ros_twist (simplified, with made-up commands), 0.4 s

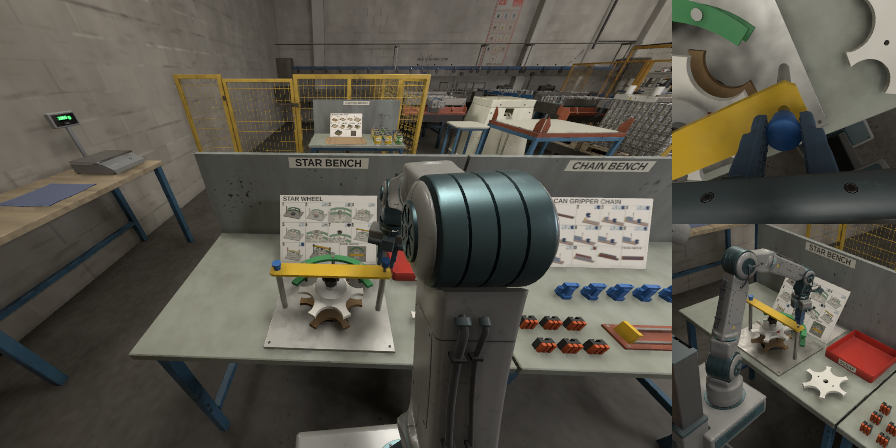R 490 -36 225, 0 0 -100, -44 -90 0, 25. Base. Camera 12 144 689, 83 -6 -56, -7 -100 0

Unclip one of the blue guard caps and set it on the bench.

twist: {linear: {x: -0.033, y: 0.110, z: 0.025}, angular: {x: 0.00, y: 0.00, z: 0.00}}
gripper: {position: 0.014}
cmd_vel: {linear: {x: 0.000, y: 0.000}, angular: {z: 0.000}}
